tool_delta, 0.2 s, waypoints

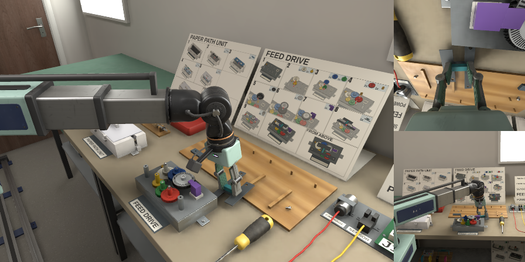R 64 482 549, 15 99 -4, -68 14 72, 33. Base. Camera 512, -2 50 87, 100 4 0

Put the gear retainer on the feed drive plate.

R457500493499500500485 B500500500
